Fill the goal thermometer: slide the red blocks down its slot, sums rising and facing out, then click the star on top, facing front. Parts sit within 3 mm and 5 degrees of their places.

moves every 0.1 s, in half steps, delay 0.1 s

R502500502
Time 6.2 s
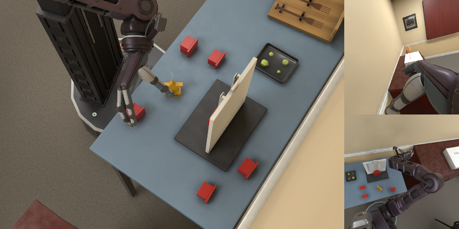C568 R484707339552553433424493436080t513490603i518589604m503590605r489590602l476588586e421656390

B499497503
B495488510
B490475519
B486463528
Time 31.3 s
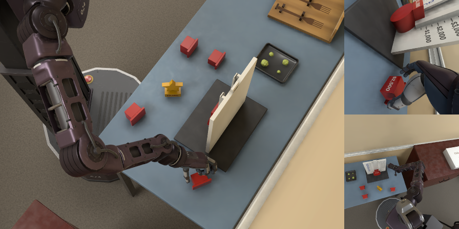C568 R511829334519585452593501538067t513499605i520579605m505579605r492534555l482533550e441742324

R494454501
R500460500500500502500
R508462499
R510466500500500500500
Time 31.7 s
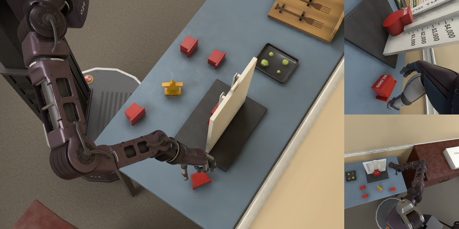C568 R511821334519585451593501538067t513499605i520579605m505579605r492534555l482533550e438736322

R508478499
hold
hold
hold
hold
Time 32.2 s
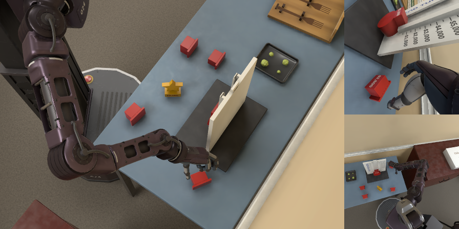C568 R512818334519585452593501538067t513499605i520579605m505579605r492534555l482533550e438735322

R500500498 B498501501
R499500492 B497502503
R500498488498502500500 B496503505
R498496486 B496504506
R501498480500504500500 B494505507
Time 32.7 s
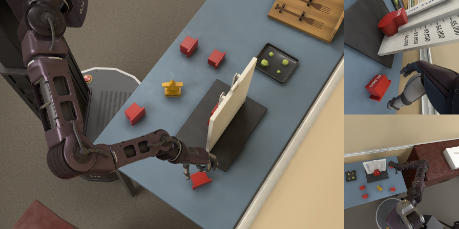C568 R512818333519585451592501538067t513499605i520579605m505579605r492534555l482533550e438735323

R500498474500504500500 B493506508
R501498470500504500500 B492507510
R499498467500504500500 B491507511
R501498466500506500500 B490508512
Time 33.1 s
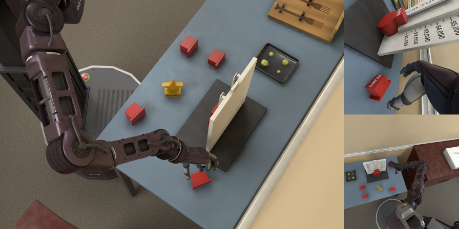C568 R512818334519585451592501538067t513499605i520579605m505579605r492534555l482533550e437734327

R500500462500506498500 B489509513
R500500460500506498500 B489509514
R500498458498506500500e502494500 B488509514
R501498454500506500500 B488510515
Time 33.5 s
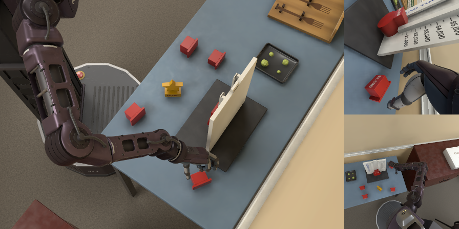C568 R512818334520585452592500538067t513499605i520579605m505579605r492534555l482533550e436734332

R501498454500506500500 B487511515
R499500453500508500500 B487511516
R501498454498508500500 B487511516
R501498452498508500500 B487511516
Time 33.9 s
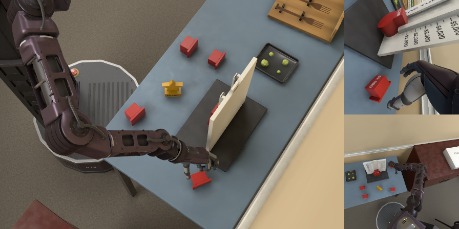C568 R512818334519585452593500538067t513499605i520579605m505579605r492534555l482533550e435733338

R501498452500506500500 B487510516
R499498451500506500500 B487510516
R499500451500506500500 B487510515
R501498456500508500500 B488510514
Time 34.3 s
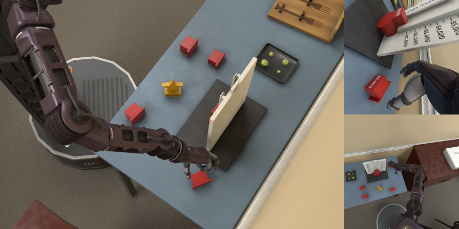C568 R512818334519585452592501538067t513499605i520579605m505579605r492534555l482533550e435733343

R500498460500506500500 B488510514
R502498462498506500500 B489509514
R501500464498506500500 B490508513
R501498466 B491508511
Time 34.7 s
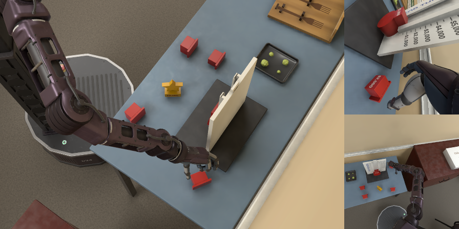C568 R512818334519585451593501538067t513499605i520579605m505579605r492534555l482533550e435734351

R501500470500504500500 B491507510
R500498474500504500500 B492506509
R499498478500504500500 B493505508
R499498480 B495505506
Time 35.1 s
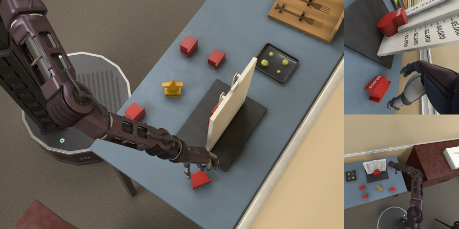C568 R512818334519585451593501538067t513499605i520579605m505579605r492534555l482533550e435735355

R500498488500502500500 B496503505
R501498492 B497502504
R501498496
hold
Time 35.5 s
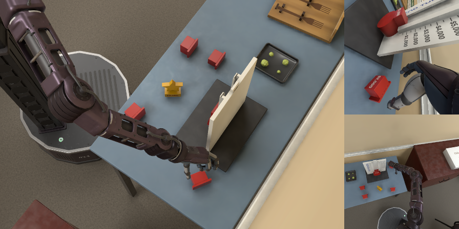C568 R512818334519585452593501538067t513499605i520579605m505579605r492534555l482533550e435735357

hold
hold
R500500502492502501500t500499500i500501500m501501500
R499504504484502500500
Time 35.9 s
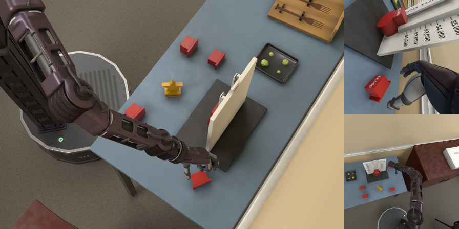C568 R512818334519585451593501538067t513499605i520580605m505579605r492534555l482533550e435735357

R499512506474502496500
R497518506467504493500m500501500
R493522503463502488500
R491522505466500485500
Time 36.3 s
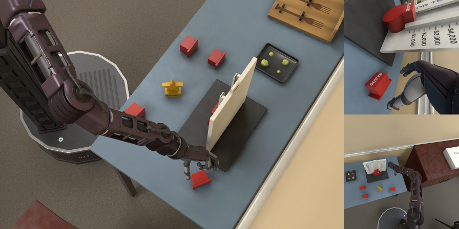C568 R512820334520574436593505535069t513498605i520580605m506580605r492534555l482533550e433741358

R489524506468498483500
R491522509470498481500
R492518511474496484500
R495510509481496489500
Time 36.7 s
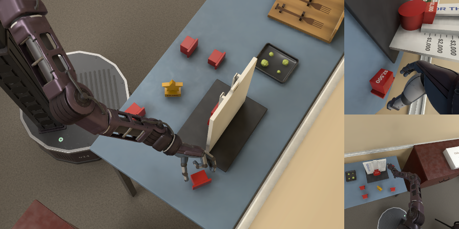C568 R511825334529556422593501536070t513498605i520580605m505581605r492534555l482533550e432749361

R497504506
hold
hold
hold
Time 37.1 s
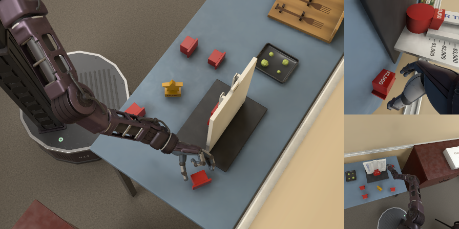C568 R510826335532550420593500537070t513498605i520580605m505581605r492534555l482533550e432751361

R500516502t500503500i500495500m500495500
R500534502
R499542504t500503500i500495500
R499536504t500503500i500495500m500495500
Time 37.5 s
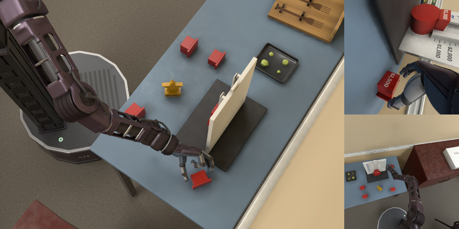C568 R510830335532550420593500537063t513501605i520576605m505576605r492534555l482533550e433753364

R500522502i500495500m500495500
R500508502t500503500i500495500m500495500
Ri500495500m500495500
Rt500503500i500495500m500495500
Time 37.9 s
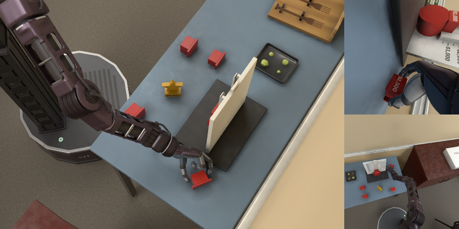C568 R511834335532550420593500537053t513504605i520569605m505570606r492534555l482533550e434758367

Ri500495500m500495500
Rt500503500i500495500m500495500
Rt500503500i500495500m500495500
Rt500503500i500495500m500494500
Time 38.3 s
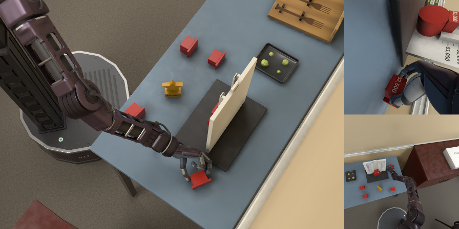C568 R511834335532550420593500537044t513507605i520564605m505564606r492534555l482533550e434758367

Rt500498500i500499500m500494500
Rt500504500i500498500m500498499
Rt500516499i500494499m500495498r500500498l500500498
Rt501526496i499489497m500492496
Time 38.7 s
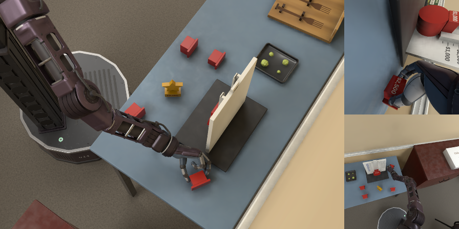C568 R511834335532550420593500537042t513507605i520562606m505562605r492534555l482533550e434758367

Rt501526495i499489497m499490496r500500497l501500498
R498494502t502526495i499487497m499487496l501500498
R498472502i499486497r500500498
R498446502r500500498l500500498
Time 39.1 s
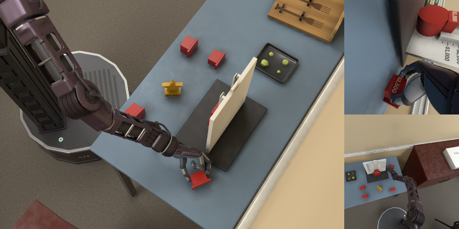C568 R510833335532550420593500537040t513509605i520562605m505562605r492534552l483533547e433757366

R490424511500496502500r500500498l500500498e482428449
R477410521499492504500e472414443
R458408536499486508500i498487497r499500498l500500498
R450406551500482512500
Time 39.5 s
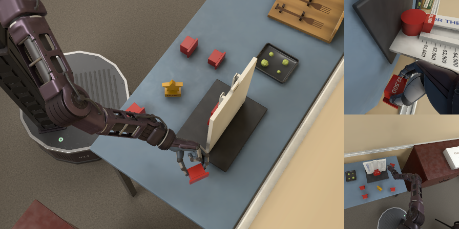C568 R506816339534551421591503541040t513508605i520561605m505561605r492534550l483533545e428741355

R457410566502480512500
R472412577503478509500r500501499l500501499
R491416584501478504500
R505416586502478502500
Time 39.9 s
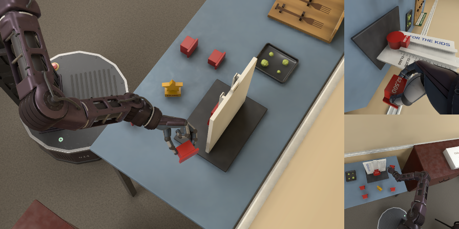C568 R500801351541554426585508553040t513508605i520561605m505561605r492534548l482533544e421729350

R517416586502478498500
R526414583503478496500r500501499l500501499
R532414580501478494500
R535412576501478492500
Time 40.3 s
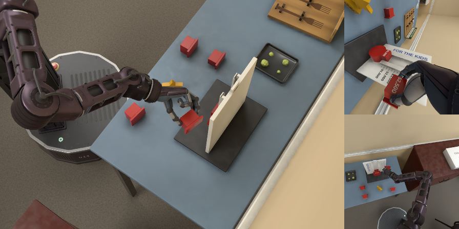C568 R505782369553554435575506566040t513508605i520561605m505561605r492535547l482535543e418722348

R533412574501476492500
R532412572501478492500
R530416567501478492500
R529422559501480492500
